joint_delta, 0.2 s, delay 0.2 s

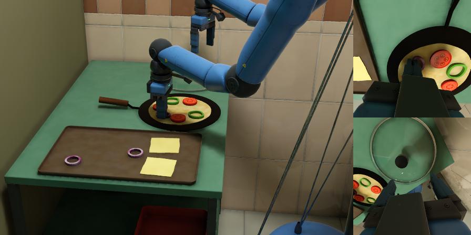R joints 0 37 71 0 -108 0, 640 -215 138, 0 0 -100, 0 -100 0, 94. L joints -8 20 77 0 -98 29, 555 151 21, 0 0 -100, 36 -93 0, 5. Torso joints 663. Base. Camera -372 1337 786, 52 -72 -46, -81 -59 0

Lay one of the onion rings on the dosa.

L500501500500499500513 B500500500
